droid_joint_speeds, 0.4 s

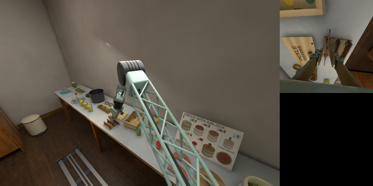R joints -27 58 84 -145 -19 -58, 920 517 59, 25 34 -91, -80 60 0, 32. Torso joints 150. Base. Head 0 27. Camera 72 210 830, 89 0 -45, 0 -100 0

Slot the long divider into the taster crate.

[0.00, 0.00, 0.00, 0.00, 0.00, 0.00, 1.00, 0.000, 0.000, 0.000, 0.000, 0.00, 0.00]
